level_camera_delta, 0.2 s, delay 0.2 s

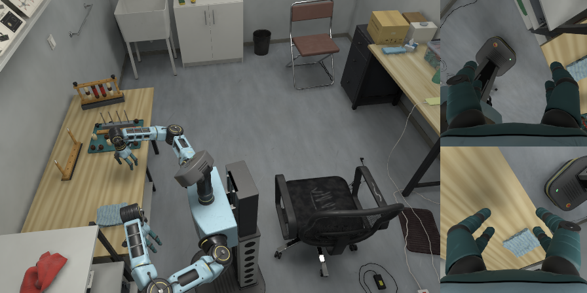R -590 1301 1094, 0 100 0, 86 0 -52, 70, tips 19 -44 131, 19 43 131, -19 43 131, -19 -43 131. L -391 1219 591, 0 100 0, -88 0 47, 112, tips 19 66 131, 19 -66 131, -19 -66 131, -19 66 131. Base. Camera 2262, -4 74 68, 100 5 0

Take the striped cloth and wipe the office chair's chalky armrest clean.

R453505395500461501501t500500500i500501500m500501500r500499500 L500500500501392500500 B500500500
